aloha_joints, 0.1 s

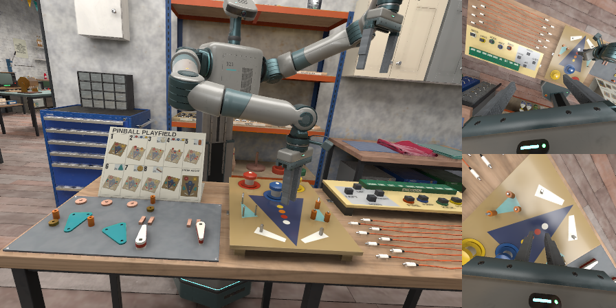R joints 75 23 -89 83 -104 83 46, 661 -98 111, 1 0 -100, 26 -97 0, 30. L joints 121 35 -97 83 -66 103 -130, 631 231 533, 0 0 -100, 0 -100 0, 128. Torso joints 833. Base. Camera 1130 -598 452, -82 48 -30, 48 87 7
[2.104, 0.610, -1.701, 1.456, -1.157, 1.794, -2.277, 1.00, 1.314, 0.399, -1.561, 1.455, -1.807, 1.446, 0.811, 0.23, 0.833, 0.000, 0.000, 0.000]

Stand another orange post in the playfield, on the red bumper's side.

[2.104, 0.610, -1.701, 1.456, -1.158, 1.795, -2.277, 1.00, 1.309, 0.574, -1.576, 1.629, -1.803, 1.433, 0.814, 0.23, 0.833, 0.000, 0.000, 0.000]
